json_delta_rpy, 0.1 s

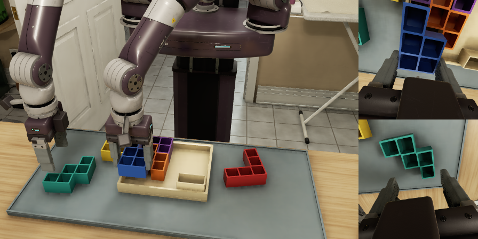R 513 -302 108, -1 0 -100, 100 8 -1, 78. L 500 -115 97, 0 0 -100, -1 100 0, 66. Base. Camera 1099 91 650, -81 -13 -57, -15 99 -1

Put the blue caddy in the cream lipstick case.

{"left": {"position": {"x": 0.4, "y": 0.4, "z": -1.9}, "rotation": {"roll": -0.1, "pitch": 0.0, "yaw": -0.3}, "grip": 0.60}}
